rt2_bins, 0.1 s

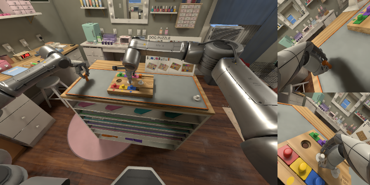R 666 93 930, 5 2 -100, 99 13 5, 31, tips 15 27 134, 26 74 136, 7 74 135, -11 44 70. L 706 437 923, 4 -1 -100, -97 26 -4, 16, tips 16 -35 134, 26 -67 135, 7 -67 135, -11 -45 61. Camera 138 6 1323, 71 3 -70, 5 -100 0

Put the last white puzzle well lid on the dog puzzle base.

0 128 124 133 128 128 128 178 128 128 128 128 128 128 128 128 128 128 128 128 127 126 133 128 128 128 253 128 128 128 128 128 128 128 128 128 128 128 128
